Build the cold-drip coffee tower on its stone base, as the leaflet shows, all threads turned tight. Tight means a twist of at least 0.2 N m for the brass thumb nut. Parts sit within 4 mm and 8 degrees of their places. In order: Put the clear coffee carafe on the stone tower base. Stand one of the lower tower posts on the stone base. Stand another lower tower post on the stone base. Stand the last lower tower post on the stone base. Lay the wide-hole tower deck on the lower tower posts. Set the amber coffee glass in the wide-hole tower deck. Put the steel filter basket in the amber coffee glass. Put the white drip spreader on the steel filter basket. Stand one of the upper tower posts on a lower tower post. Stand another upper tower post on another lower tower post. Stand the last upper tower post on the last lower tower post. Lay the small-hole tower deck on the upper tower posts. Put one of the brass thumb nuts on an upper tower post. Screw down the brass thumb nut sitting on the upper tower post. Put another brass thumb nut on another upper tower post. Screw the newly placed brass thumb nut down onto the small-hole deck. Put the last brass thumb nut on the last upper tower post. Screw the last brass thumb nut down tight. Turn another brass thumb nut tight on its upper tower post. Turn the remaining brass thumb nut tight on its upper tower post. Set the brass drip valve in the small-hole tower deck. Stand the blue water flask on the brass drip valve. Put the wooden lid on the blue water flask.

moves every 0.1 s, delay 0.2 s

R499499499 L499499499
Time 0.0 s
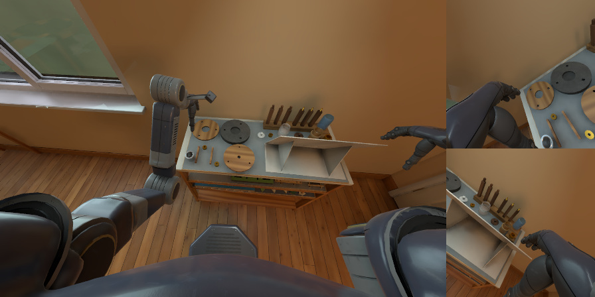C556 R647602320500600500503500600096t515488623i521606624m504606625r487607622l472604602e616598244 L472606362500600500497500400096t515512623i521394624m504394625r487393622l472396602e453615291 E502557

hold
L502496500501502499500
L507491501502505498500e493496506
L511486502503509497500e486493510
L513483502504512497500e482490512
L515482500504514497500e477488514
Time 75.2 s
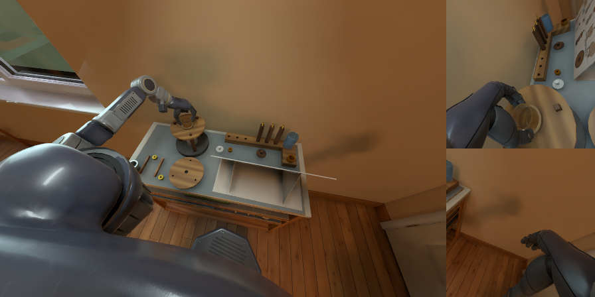C555 R669603261500600500539500592096t515488623i521606624m504606625r487607622l472604602e612598202 L457626384500600499413499451047t515486624i523424625m507424625r490457556l478458551e401581305 E523555

Lt500504500i500496500m500496500
Lt500508500i501490500m500490500r500502504l500502504
Lt500505500r500501503l500501503
Lm499494500r500502507l501502506
Lr500500504l501501502
Lr500500504l500500502
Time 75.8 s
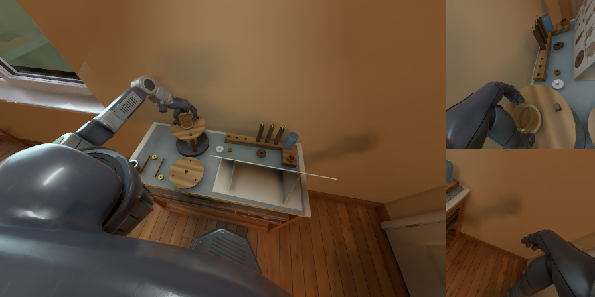C555 R669602261500600500539500592096t515488623i521606624m504606625r487607622l472604602e612598202 L457626384500600498413499451063t515493624i523415625m507415625r490458559l478459553e401581305 E523555

L499499500m500499500r500500502l500500502
L499496500r500500502
L499485499e497490502
L497474497r500500502l501500502e495485502
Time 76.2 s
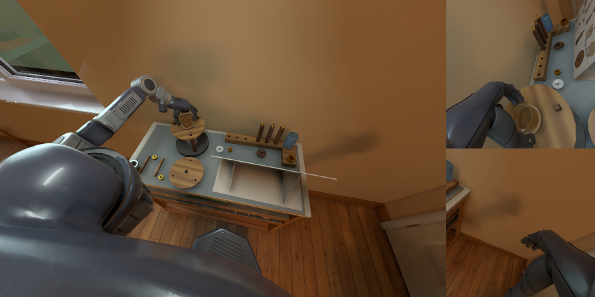C555 R669602261500600500539500592096t515488623i521606624m504606625r487607622l472604602e612598202 L456626384500600499413499451064t515493624i523414625m506414625r490459564l478460557e401580305 E523555

L486470490500503500500r500501501e491486495
L474475483500506500500r500501501e488490487
L464494479500507500500e488501479
L459514476500508500500e490510475
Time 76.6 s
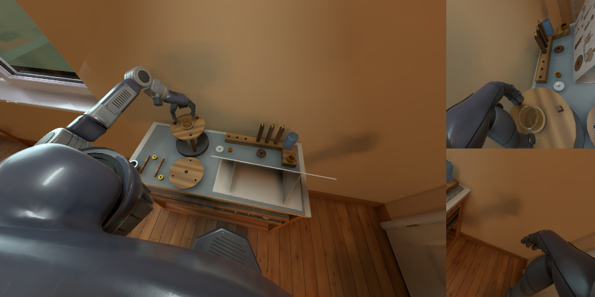C555 R669603261500600500539500592096t515488623i521606624m504606625r487607622l472604602e612598202 L452615382500600499411499454064t515493624i523414625m506414625r490459566l479461559e397575302 E523555

L458523476500509499500e492513474
L458525476500509500500e494512476
L459525475500509500500e496511479
L459525475500509500500e497509481
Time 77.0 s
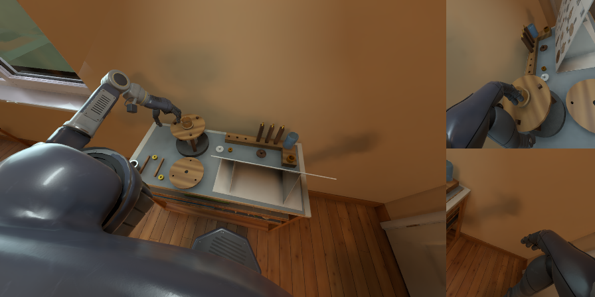C555 R669603261500600500539500592096t515488623i521606624m504606625r487607622l472604602e612598202 L435621372500600499406500465064t515493624i523414625m506414625r490460566l479460559e393580290 E523555

L460525476500509500500e497506484
L460524476500509500500
L459524476500509501500
L459524476500508501500
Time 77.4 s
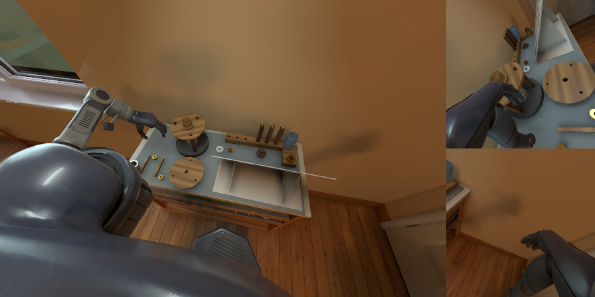C555 R669603262500600500539500592096t515488623i521606624m504606625r487607622l472604602e612598202 L417633361501600500402501478064t515493624i523414625m506414625r490460566l479460559e392583282 E523555

L459525475500508500500
L459525475500509500500e499499499
L462523477500509500500e499496503
L467520481500507501500
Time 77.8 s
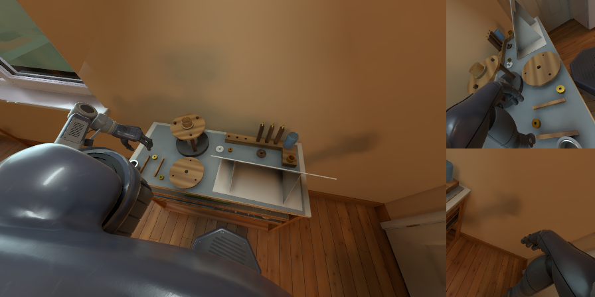C555 R669602262500600500539500592096t515488623i521606624m504606625r487607622l472604602e612598202 L397645349501600500400501493064t515493624i523414625m506414625r490460566l479460559e392585279 E523555

L478518487500505501500
L489516493
L496510497
hold
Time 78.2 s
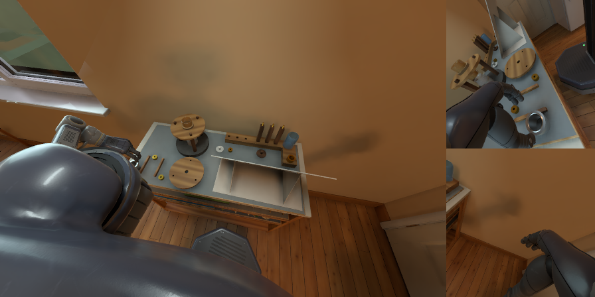C555 R669602262500600500539500592096t515488623i521606624m504606625r487607622l472604602e613598202 L387653343501600500400501500064t515493624i523414625m506414625r490460566l479460559e393585282 E523555

hold
hold
hold
hold
hold
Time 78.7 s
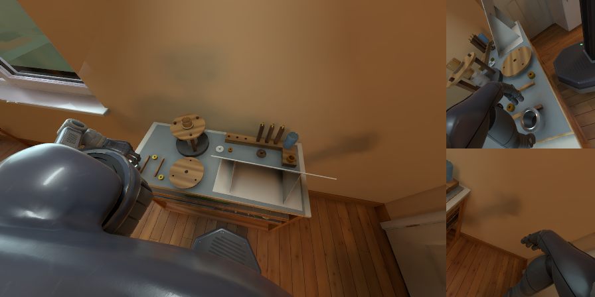C555 R669602262500600500539500592096t515488623i521606624m504606625r487607622l472604602e613598202 L386655343500600500400500500064t515493624i523414625m506414625r490460566l479460559e393585282 E523555

L501500500
hold
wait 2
L499509499
L499518499
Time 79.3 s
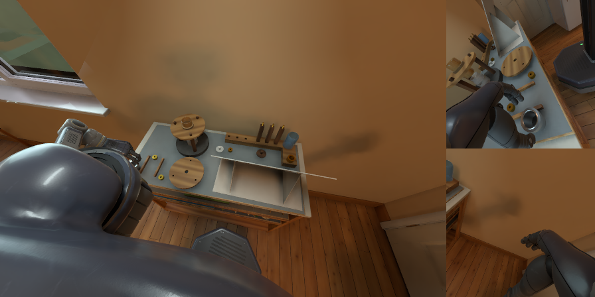C555 R669602262500600500539500592096t515488623i521606624m504606625r487607622l472604602e612598202 L386655343500600500400500500064t515493624i523414625m506414625r490460566l479460559e393586282 E523555

L500519499
L500515499
L500508499
hold
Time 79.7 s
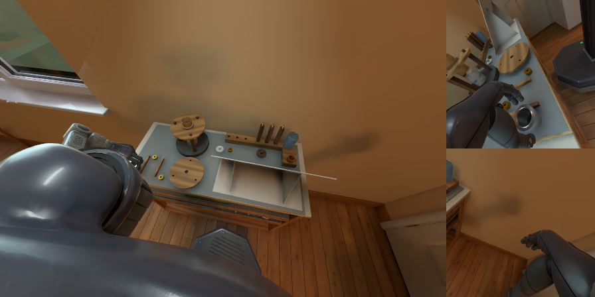C555 R669602262500600500539500592096t515488623i521606624m504606625r487607622l472604602e613598202 L386662343500600500400500500064t515493624i523414625m506414625r490460566l479460559e395588285 E523555

hold
Lt500495500i500504500m500504500
Li500505500m500505500
Lt500495500i500505500m500505500
Lt500495500i500505500m500505500
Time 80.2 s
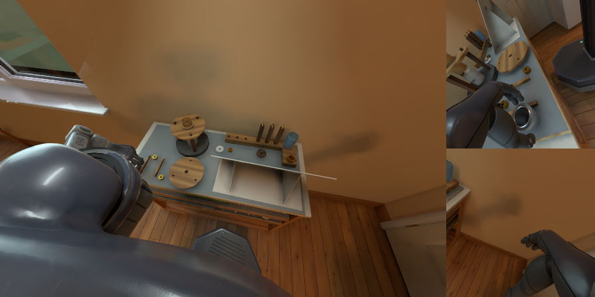C555 R669602262500600500539500592096t515488623i521606624m504606625r487607622l472604602e612598202 L386663343500600500400500500060t515491624i523416625m506415625r490460566l479460559e395589285 E523555

Lt500496500i500505500m500505500
Lt500496500i500505500m500505500
Lt500496500i500505500m500505500
Lt500501500i500505500m500505500
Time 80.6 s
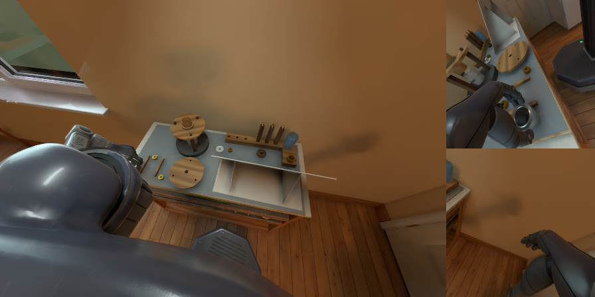C555 R669602262500600500539500592096t515488623i521606624m504606625r487607622l472604602e612598202 L386663343500600500400500500049t515485624i523422625m506422625r490460566l479460559e395589285 E523555

Lt500498500i500501500m500501500
Lt500492499i500502500m500502499r500500499l500500499
Lt501485498i500503499m500503498r500500497l500500497
Li500505499m500505498
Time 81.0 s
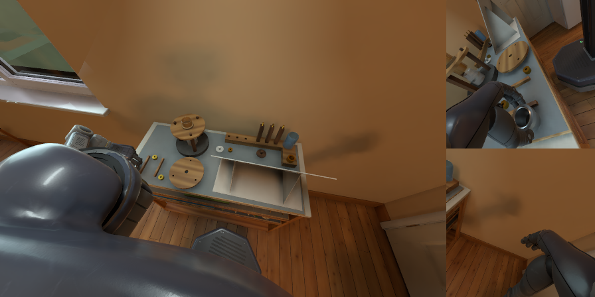C555 R669602262500600500539500592096t515488623i521606624m504606625r487607622l472604602e612598202 L386663343500600500400500500047t515486624i524425625m506424626r490460566l479460559e395589285 E523555

L500497499t501486498i499507499m500507498r500500497
L501487500m500508499r500500497l501499498
L503475501l501499498e492490492
L512466506500498500500r500500497l501499498
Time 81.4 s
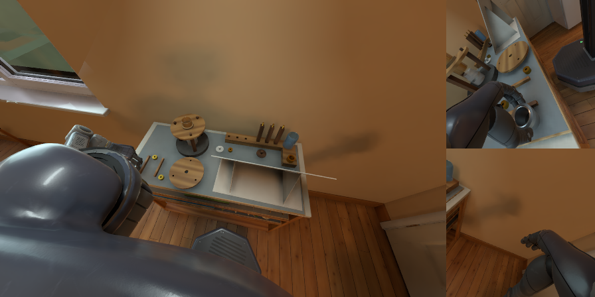C555 R669602262500600500539500592096t515488623i521606624m504606625r487607622l472604602e613598202 L387661343500600500400500500044t515483624i524425625m506424625r490460562l479460556e395588284 E523555

L522463512500495500500r500500497l500500498
L531466517500493500500
L535470520500492499500r500499497l500500498
L537472521500492499500e498495503
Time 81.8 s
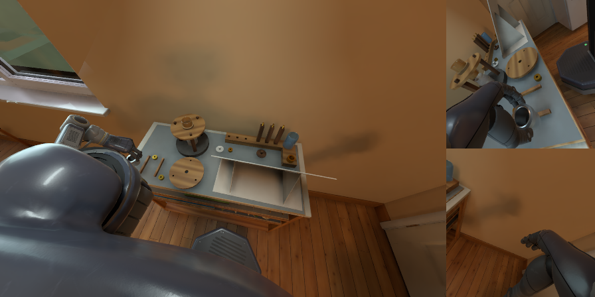C555 R669602262500600500539500592096t515488623i521606624m504606625r487607622l472604602e613598203 L393648347500600500400500495044t515483624i524425625m506424625r490460559l479459554e392585280 E523555

L537473521500492500500
L537473520500492500500r499499499l500499499
L537472520500492499500
L537472520500492499500e501493513
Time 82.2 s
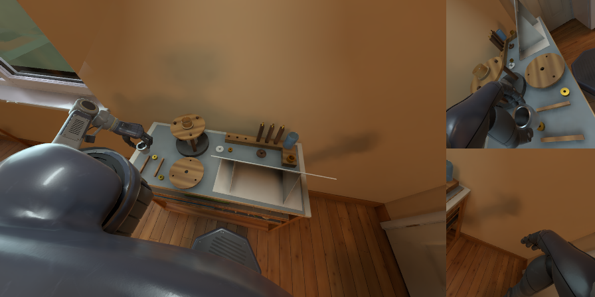C555 R669602262500600500539500592096t515488623i521606624m504606625r487607622l472604602e612598202 L410635357500600499401499484044t515483624i524425625m506424625r490459557l479459552e392583282 E523555

L537473521501492500500r500498499e501491515
L536473521501492500500e502490517
L536473520500492499500e503489519
L537473520500492499500e504487522
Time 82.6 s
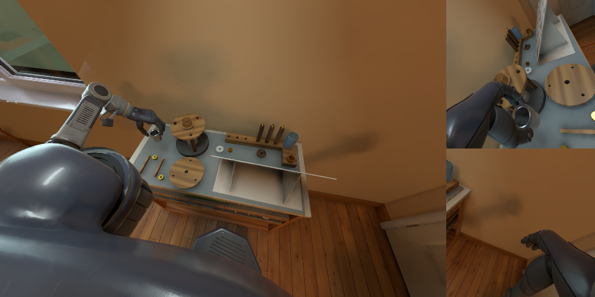C555 R669603262500600500539500592096t515488623i521606624m504606625r487607622l472604602e612598202 L426623367500600500404500472044t515483624i524425625m506424625r490457556l478458551e392579289 E523555

L537473520500492500500
L537472520500492500500
L536475520501492499500
L532489518501493499500
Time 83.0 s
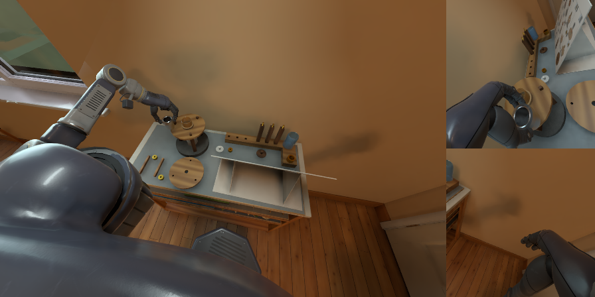C555 R669602261500600500539500592096t515488623i521606624m504606625r487607622l472604602e612598202 L445610377500600499409500459044t515483624i524425625m506424625r490457556l478458551e395573299 E523555

L525503514500494500500e509497515
L514512507e506501508
L504515502e503507501
L499510499
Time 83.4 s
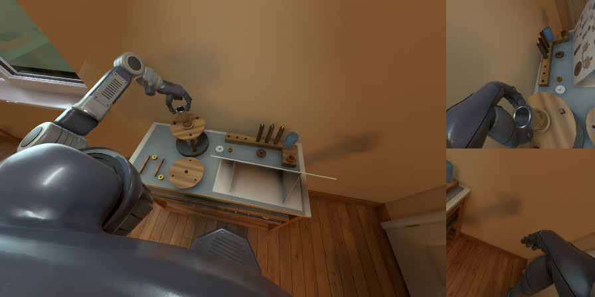C555 R669603261500600500539500592096t515488623i521606624m504606625r487607622l472604602e612598202 L456609384500600499413500451044t515483624i524425625m506424625r490457556l478458551e398571306 E523555

hold
hold
L500500499
hold
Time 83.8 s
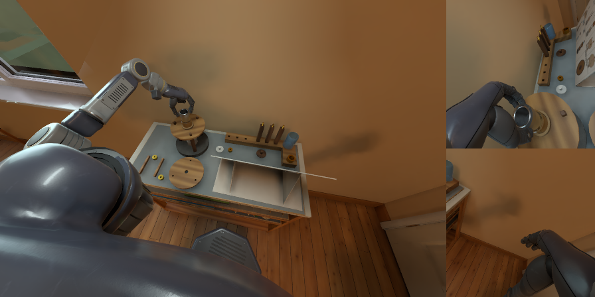C555 R669602261500600500539500592096t515488623i521606624m504606625r487607622l472604602e612598202 L456612384500600499413500451044t515483624i524425625m506424625r490457556l478458551e399573306 E523555

hold
hold
L500500498
L500501498
L499503499
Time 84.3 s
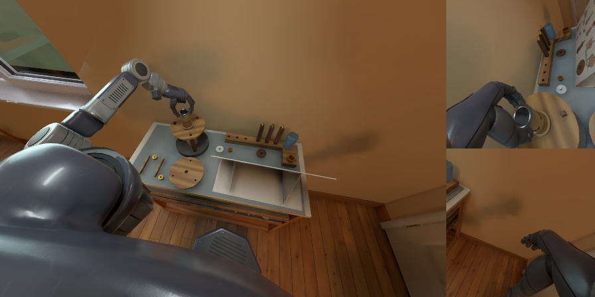C555 R669602261500600500539500592096t515488623i521606624m504606625r487607622l472604602e612598202 L457612384500600499413500451044t515483624i524425625m506424625r490457556l478458551e399573306 E523555

L499504499
L500504499
L500504499501499500500
L500504499
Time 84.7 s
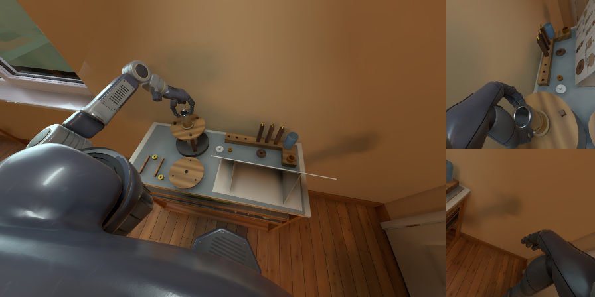C555 R669602261500600500539500592096t515488623i521606624m504606625r487607622l472604602e612598202 L457614384500600499413500451044t515483624i524425625m506424625r490457556l478458551e399574305 E523555

L499504498
L499504499
L500504499
L500504499
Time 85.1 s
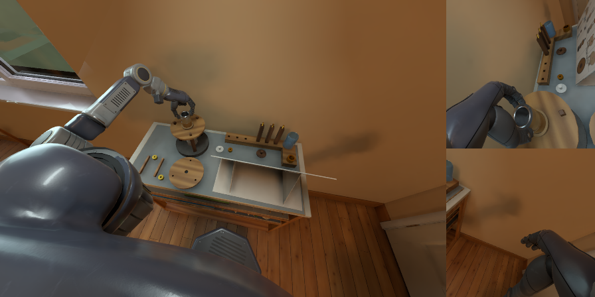C555 R669602261500600500539500592096t515488623i521606624m504606625r487607622l472604602e612598202 L456616384500600500413500450044t515483624i524425625m506424625r490457556l478458551e399576305 E523555

L500504499
L499504499
L499504499
L499504499
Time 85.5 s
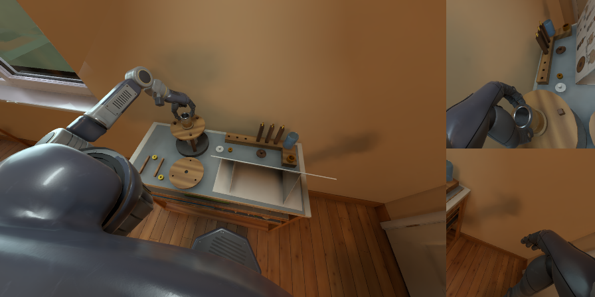C555 R669603261500600500539500592096t515488623i521606624m504606625r487607622l472604602e612598202 L457619384500600500413500451044t515483624i524425625m506424625r490457556l478458551e399577304 E523555

L500504499
L500505499
L499505499
L499504499
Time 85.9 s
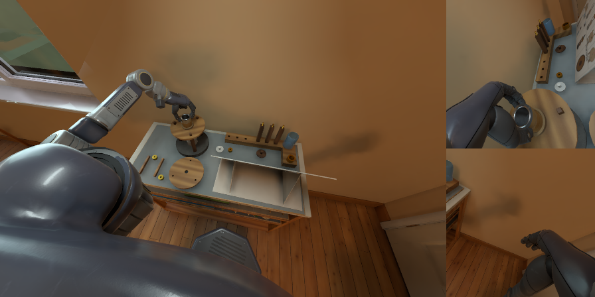C555 R669602261500600500539500592096t515488623i521606624m504606625r487607622l472604602e612598202 L457620384500600500413500450044t515483624i524425625m506424625r490457556l478458551e399578304 E523555

L499503499
hold
hold
Lt501493499i500503499m500504499
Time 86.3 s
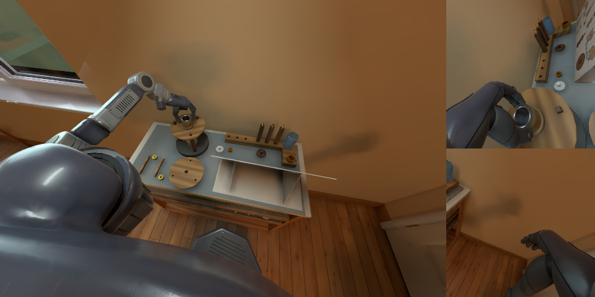C555 R669603261500600500539500592096t515488623i521606624m504606625r487607622l472604602e612598202 L457622384500600500413500450044t515483624i524425625m506424625r490457556l478458551e400579304 E523555

Lt500499500i500501500m500501500
Lt500502500i500498500m500498500
Lt500502500i500497500m500497500
Lt500503500i500496500m500496500
Lt500507500i500492500m500492500r500501502l500501501
Li500492500r500504504l500502504
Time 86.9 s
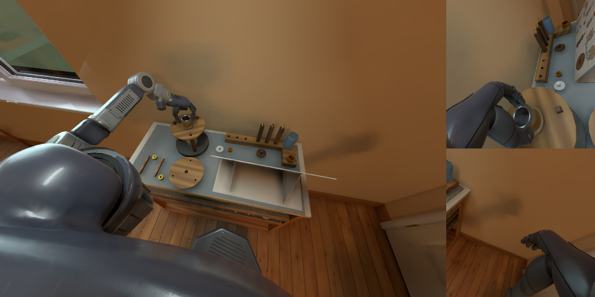C555 R669603261500600500539500592096t515488623i521606624m504606625r487607622l472604602e612598202 L457622384500600500413500450051t515487624i524421625m506421626r490457556l478458551e400579304 E523555

Lr500501505l500501503
Lr500501503l501501505
Lr500499504
Ll501501504
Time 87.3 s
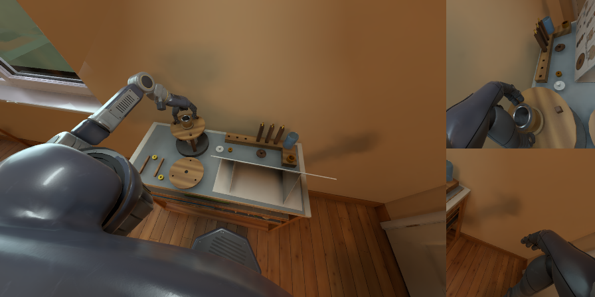C555 R669603261500600500539500592096t515488623i521606624m504606625r487607622l472604602e612598202 L457622384500600500413500450063t515492624i524414625m506415626r490459560l478460555e400579304 E523555

L500499499r500499503
L500491499r500500502e498492502
L500479499l500500501e497485504
L508477497500496500500r500501501
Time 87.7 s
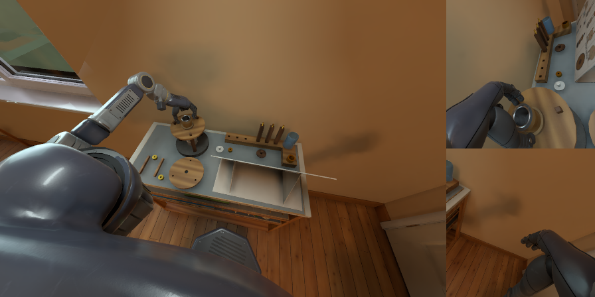C555 R669602261500600500539500592096t515488623i521606624m504606625r487607622l472604602e612598202 L457621384500600500413500451063t515493624i524414625m506415625r490458564l479461559e399578304 E523555

L521484493500490500500r500501501
L529497491500485501500
L533509491500483500500r500501501
L534516491500482500500r500500501e505501507
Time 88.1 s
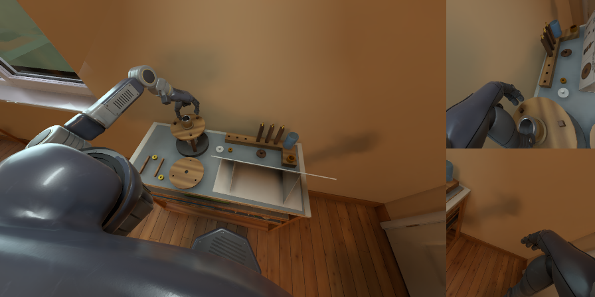C555 R669603261500600500539500592096t515488623i521606624m504606625r487607622l472604602e612598202 L465615382499600500421499439063t515493624i524414625m506415625r490460565l479461559e399574305 E523555

L534517491500482500500e508501511
L534517490500482499500e512506513
L534517490500483499500e517509516
L533521490500483500500e521514517
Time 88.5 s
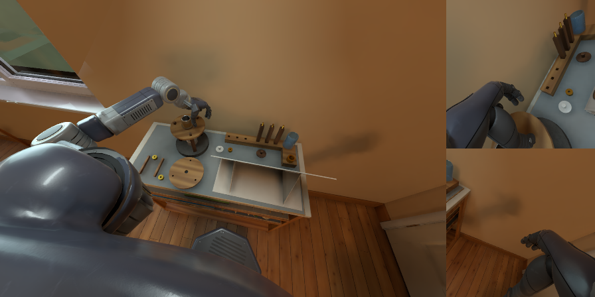C555 R669603261500600500539500592096t515488623i521606624m504606625r487607622l472604602e612598202 L480622378500600500440499420063t515493624i524414625m506415625r490460566l479461559e402575309 E523555

L532528491500483500500e525521516
L526536493500486499500e524526510
L516544495500491499500e520528501
L508547497501495500500e514526495
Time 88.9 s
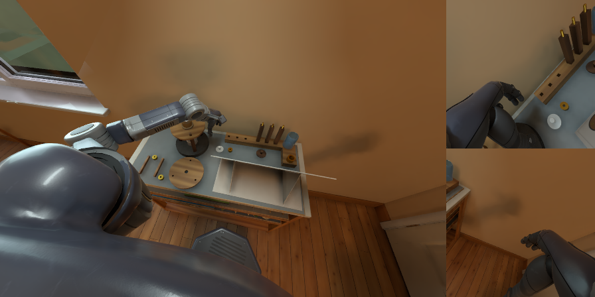C555 R669603261500600500539500592096t515488623i521606624m504606625r487607622l472604602e612598202 L495637374500600499462499408063t515493624i524414625m506415625r490460566l479461559e412583316 E523555

L502545498501498500500e510522493
L499537499
L499526499
L499515499
